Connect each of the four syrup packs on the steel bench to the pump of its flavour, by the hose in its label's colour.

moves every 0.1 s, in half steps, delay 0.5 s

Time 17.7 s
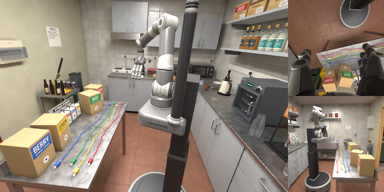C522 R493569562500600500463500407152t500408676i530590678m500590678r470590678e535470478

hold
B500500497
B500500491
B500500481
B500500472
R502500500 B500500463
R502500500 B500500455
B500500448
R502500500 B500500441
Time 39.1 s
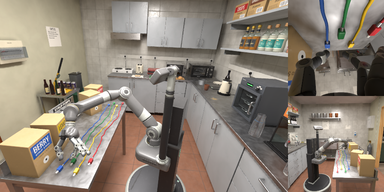C522 R390660402506578438599488494039t500468676i530624658m500530678r470624657e463597506

R491540491
R498530498
R500518498500500502500
R500508500
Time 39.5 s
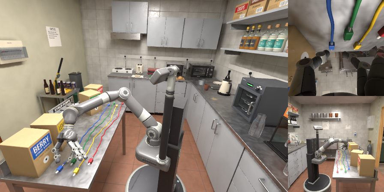C522 R385666398498578438599493489039t500468676i530624658m500530678r470624657e461599503

hold
hold
R500504500
R500506500
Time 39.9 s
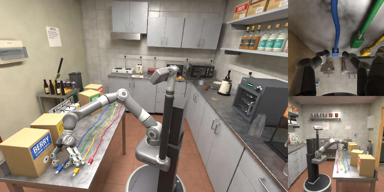C522 R383672397497579438599494487039t500468676i530624658m500530678r470624657e459600503

hold
Rt500499500
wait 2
Rt500508500m500491500
Rt500512500m500488500
Rt500512500m500487500
Rt500511500m500494500
Rt500501500
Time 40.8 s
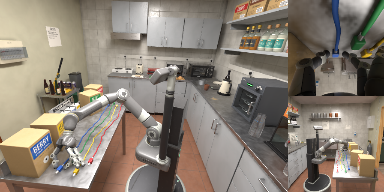C522 R383673397496578438599496487038t500469676i530624658m500530678r470624657e459601503

Rt500513495i500499501m500477490r500497503
Rt500526487i500496504m500458476r500493506
Rt500534481i500492507m500450466r500493506
Ri500491507m500451467r500492506
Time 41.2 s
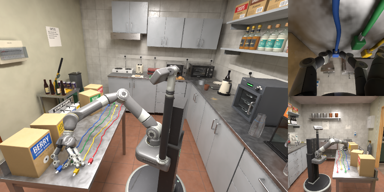C522 R383673397495578438599496487019t500477676i530624658m500519679r470624657e459601503

Rt500535480i500492506m500448464r500492506
Rt500536480i500492506m500447463r500492506
Ri500492505r500492505
Ri500492505r500492505
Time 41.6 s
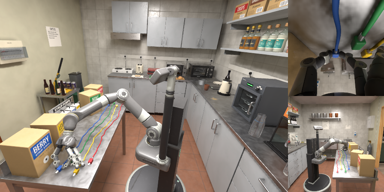C522 R383673397495578438599496487015t500479676i530621660m500517678r470620661e459601503

Ri500513489r500515488
Ri500518485r500519486
Ri500519483m500446463
Ri500510490
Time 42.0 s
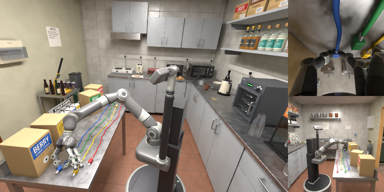C522 R383673397496579438599495487014t500480675i530613667m500518678r470611668e459601503

Ri500502498
Ri500500501
hold
hold
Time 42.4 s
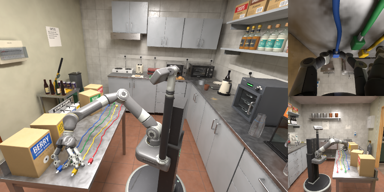C522 R383673397496579438599495487014t500480675i530626656m500518678r470624657e459601503

hold
hold
R504482500
R506462499502504498500
R506458499506518497500
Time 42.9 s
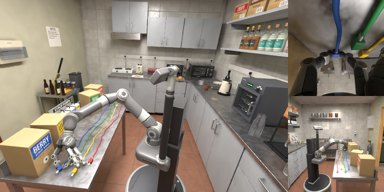C522 R383673397496579438599495487014t500480675i530628654m500518678r470626656e459601503

R506470497513534493500
R506476497517548492500
R504478496517554494500
R506480499515556496500
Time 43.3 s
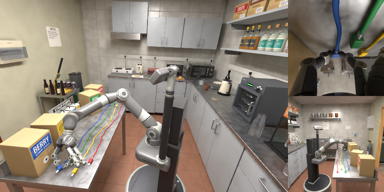C522 R384671397496579438599495487014t500480675i530627655m500518678r470626656e460600503

R504482498512558499500
R504482496510558503500
R506482497506558505500
R508484499503558506500
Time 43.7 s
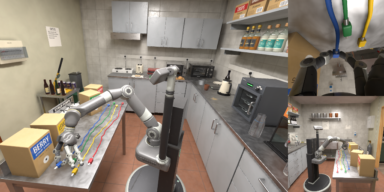C522 R385664396484585449591492459014t500480675i530627655m500518678r470626656e469589495

R508486499501558508500
R508494499499556512500
R510504501498552514500
R508514501496548516500
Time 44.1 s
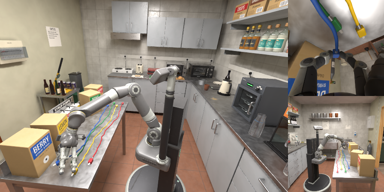C522 R385660396466588467564497423014t500480675i530627655m500518678r470626656e482579481

R504518500494542515500
R490518501497530512500
R476512501497518508500
R474508501500510504500
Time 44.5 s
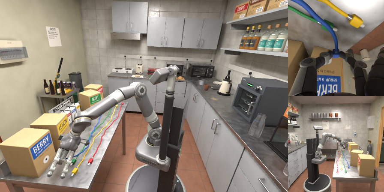C522 R386658397449585485526499404014t500480675i530627655m500518678r470626656e492574471

R482504502
R492500499500500500500
hold
hold
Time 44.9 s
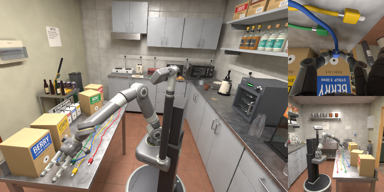C522 R385661397439579498500497400014t500480675i530627655m500518678r470626656e495574464

R500500500
hold
hold
hold
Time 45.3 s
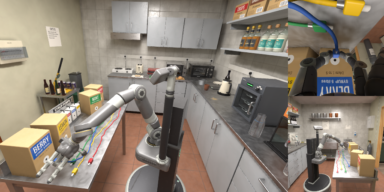C522 R381662397438578499497496400014t500480675i530627655m500518678r470626656e492575463

hold
R490496501500500498500
R480494502
R476492501498502496500
R478492502
R480494502
R482498500500500500500
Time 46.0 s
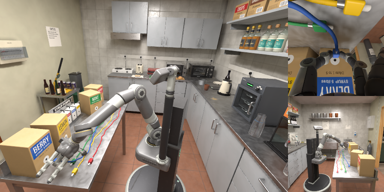C522 R381662397438578499497496400014t500480675i530627655m500518678r470626656e492575463

R484500500
R484500502
R486498502
R488498501
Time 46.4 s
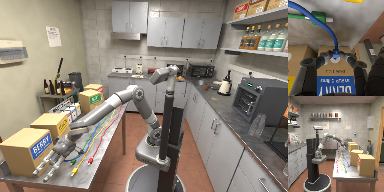C522 R377661397440580499496496400014t500480675i530627655m500518678r470626656e488577463

R492500501
R494500501
hold
hold
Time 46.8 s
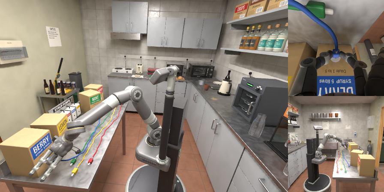C522 R372660398440580499497496400014t500480675i530627655m500518678r470626656e485579462

R475504503
R457506503
R465506504
hold
hold
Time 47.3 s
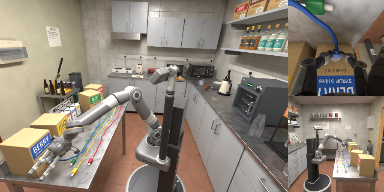C522 R372660398440580499496496400014t500480675i530627655m500518678r470626656e484579462

hold
hold
hold
R481504506
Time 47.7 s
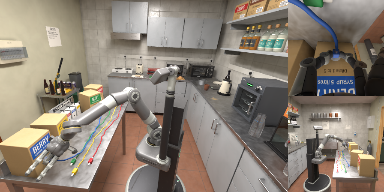C522 R368660398440580499497496400014t500481674i530627655m500518678r470626656e481581461

R475502505
R469502507
R465502506
R463502506
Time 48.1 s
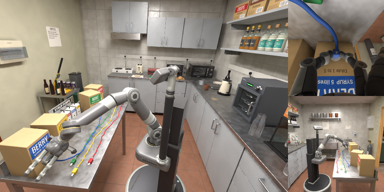C522 R367660398440580499497496400014t500481674i530627655m500518678r470626656e481581461

R459504508
R465504508
R469504509
R471506507
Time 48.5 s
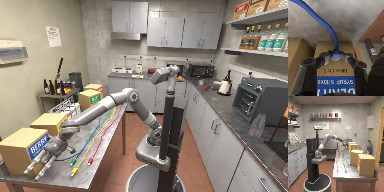C522 R366660398440580499496496400014t500481674i530627655m500518678r470626656e479582461

hold
hold
hold
hold
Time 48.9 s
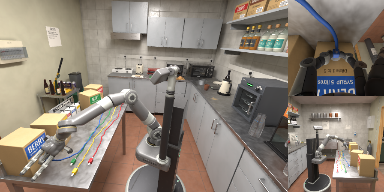C522 R362660398440580499496496400014t500481674i530627655m500518678r470626656e477584460

R469506507
R467506506
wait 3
R477504506
R485502506
R495500506
R501498506
R503498506
R502498504
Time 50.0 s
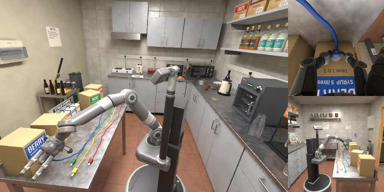C522 R362660398441580499496496400014t500480674i530627655m500518677r470626656e476584460

hold
hold
R504498504t500519492m500469486
Rt500501500m500499500
